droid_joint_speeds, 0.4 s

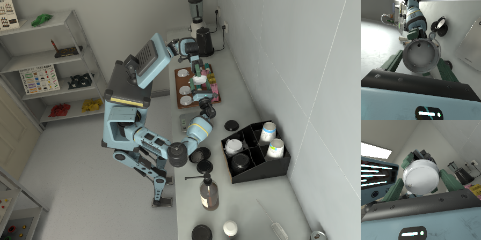R joints 104 40 -83 104 36 45 -92, 463 -9 341, -14 85 51, 82 39 -43, 95. L joints 125 40 -72 107 118 -52 -102, 463 2 346, 12 -86 -50, -7 50 -87, 88. Torso joints 435. Base. Camera 479 -1173 1165, -10 72 -69, 99 0 -15

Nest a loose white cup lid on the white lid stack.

[-0.01, 0.01, 0.00, 0.02, 0.00, -0.01, -0.01, 0.19, 0.00, 0.00, 0.00, 0.00, 0.00, 0.00, 0.00, 0.20, 0.000, 0.000, 0.000, 0.000]
